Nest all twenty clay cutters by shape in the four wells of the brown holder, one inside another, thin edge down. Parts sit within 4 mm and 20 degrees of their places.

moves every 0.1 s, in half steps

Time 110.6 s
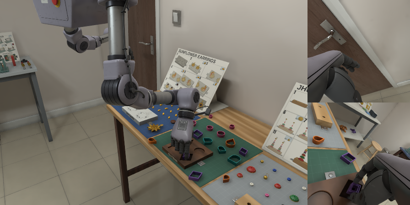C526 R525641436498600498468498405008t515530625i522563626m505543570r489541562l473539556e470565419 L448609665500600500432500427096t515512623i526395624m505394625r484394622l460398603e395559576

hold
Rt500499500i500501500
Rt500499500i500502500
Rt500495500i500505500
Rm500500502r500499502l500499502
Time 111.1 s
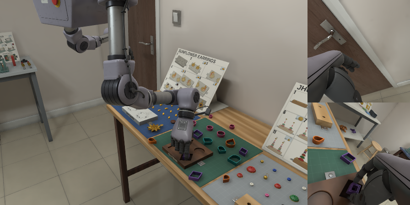C526 R525641436498600498468498405011t515529625i522565626m505543570r489541562l473539556e470565419 L448609665500600500432500427096t515512623i526395624m505394625r484394622l460398603e395559576

Ri500502499m500500503r500499503
R502500501t500496500m500500504l500499502
Rr500500502l500500502
hold
R500494500m500500501
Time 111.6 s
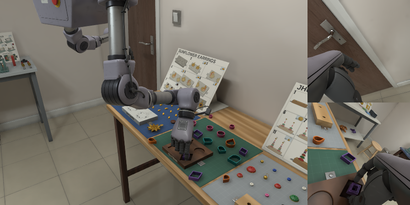C526 R525641436498600498468498405017t515524625i522568626m505543574r489540566l473538559e471565419 L448609665500600500432500427096t515512623i526395624m505394625r484394622l460398603e395559576

R500480500i500499500
R505470494500498500500t501500500i500500501
R514470486500494500500t500501500i500500501
R533474470500486500500t500501500i500501500
R556478450501476498500i500500499
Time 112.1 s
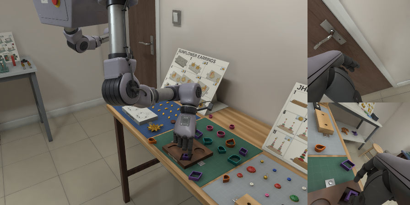C526 R529634433499600498473498404016t515524625i522568626m505543574r489540566l473538560e473562413 L448609665500600500432500427096t515512623i526395624m505394625r484394622l460398603e395559576

R573486436501470498500
R581496427503468500500
R581508427503468500500
R580516428501466498500
R569518438501470498500
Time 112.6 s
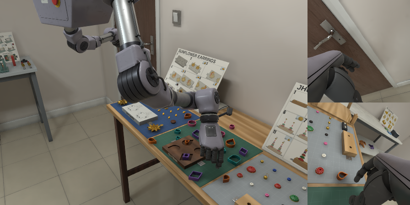C526 R550635414499600500503500400016t515525625i522568625m505543574r489540566l473538560e488551399 L448609665500600500432500427096t515512623i526395624m505394625r484394622l460398603e395559576

R548514457501480498500
R529510474498488499500
hold
hold
R500500500501500498500
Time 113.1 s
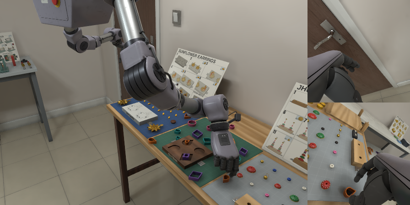C526 R557637408500600500513500401016t515525625i522568625m505543574r489540566l473538560e491549397 L448609665500600500432500427096t515512623i526395624m505394625r484394622l460398603e395559576

hold
hold
R500516500
R498530499
R498530499
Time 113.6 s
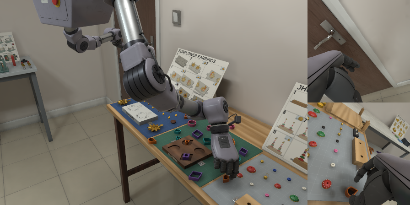C526 R557640407500600500513500401016t515525625i522568625m505543574r489540566l473538560e490551399 L448609665500600500432500427096t515512623i526395624m505394625r484394622l460398603e395559576

R500524500
R500516500
R499510502t500502500i500499500
R500504500t500506500i500496500
hold
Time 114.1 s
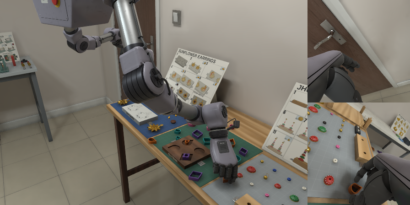C526 R557644407500600500513500401014t515527625i522567625m505543574r489540566l473538560e489554403 L448609665500600500432500427096t515512623i526395624m505394625r484394622l460398603e395559576

Rt500505500i500496500
Rt500505500i500496500
Rt500501500i500499500
Rt501503499i500497499m500500499r500500499l500500499
Rm500500497r500500497l500500498
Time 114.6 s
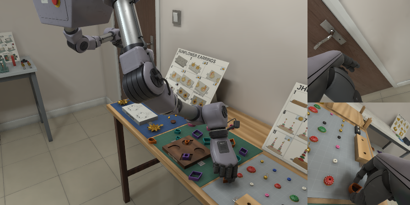C526 R557644407500600500513500401008t515530625i522564626m505543574r489540566l473538560e489554403 L448609665500600500432500427096t515512623i526395624m505394625r484394622l460398603e395559576

R500498500t501505499i500495499l500500497
R500484500t500505499m500500497r500500497
R500468500m500500498
R499462504500492500500m500500498l500501499
R494464511500480500500
